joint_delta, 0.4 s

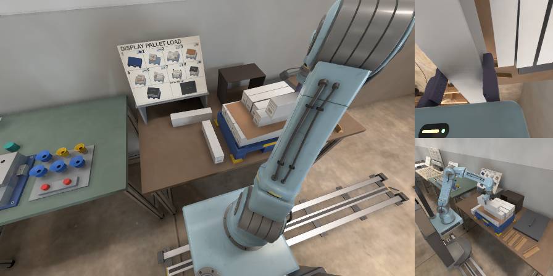R joints 40 21 -6 95 -19 76 21, 411 -341 367, 0 1 -100, 100 2 0, 49. Torso joints 532. Base. Camera 11 163 771, 57 -17 -80, -29 -96 0

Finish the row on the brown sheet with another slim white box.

R505555495558561357543492 B500500500
